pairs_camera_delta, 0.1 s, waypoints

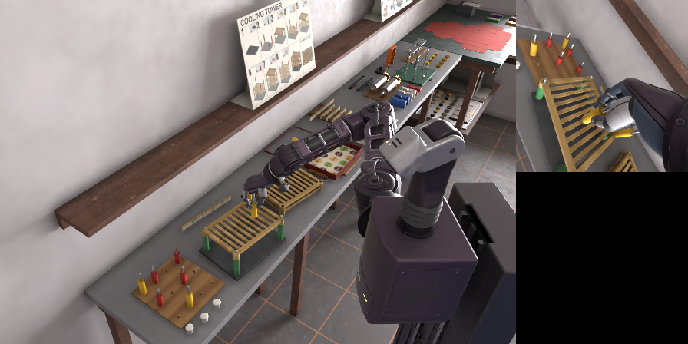R -11 97 1344, -1 79 61, -99 -11 12, 11, tips 13 28 105, 20 51 105, 5 52 105, -9 36 47, -18 35 43. Base. Camera 1090, 1 -79 -61

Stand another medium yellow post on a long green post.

position x=+56 y=-15 z=+15 rotation rx=-0.1 ry=+3.4 rz=+2.1 grip=-11 thumb thumb_x=+1 thumb_y=+12 thumb_z=-4 index index_x=-1 index_y=-6 index_z=-2 middle middle_x=+0 middle_y=-7 middle_z=-3 ring ring_x=+1 ring_y=-1 ring_z=+1 little little_x=+0 little_y=+0 little_z=+0 | base forward=+0 left=+0 turn_left=+0.0
